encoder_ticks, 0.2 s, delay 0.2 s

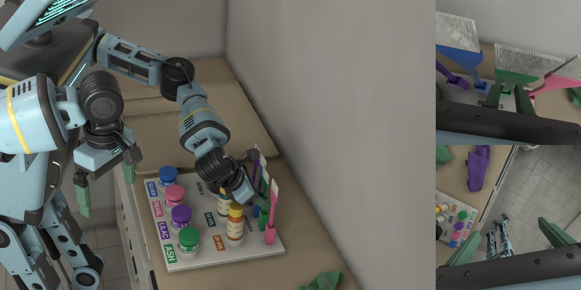R joints 8 120 26 102 -56 102 -132, 340 -439 441, 0 0 -100, -42 -91 0, 110. L joints 94 -7 -104 59 44 -79 101, 625 -17 112, 65 28 -70, 40 -92 0, 25. Torso joints 500. Base. Camera 644 -1296 1194, -10 81 -58, 99 15 4
2142,3414,2340,3205,1416,3210,550,110,3119,1970,860,2715,2546,1149,3196,25,500,0,0,2048

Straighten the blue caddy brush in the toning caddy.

2142,3415,2341,3205,1417,3210,550,110,3178,2015,916,2867,2602,1053,3201,25,500,0,0,2048
